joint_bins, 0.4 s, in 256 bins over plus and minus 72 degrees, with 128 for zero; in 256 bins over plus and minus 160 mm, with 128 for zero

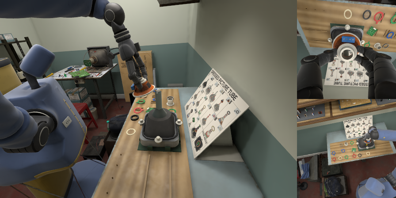R joints 166 33 -126 114 -79 45 84, 596 -214 302, 25 -7 -97, 29 96 0, 49, tips 0 -36 176, 15 36 178, -15 35 178. Torso joints 330. Base. Camera 546 -787 522, 12 87 -48, 98 -18 -8

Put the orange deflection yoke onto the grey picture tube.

124 126 123 120 130 124 121 58 128 128 128 128 128 128 128 128 128 127 128 128 128
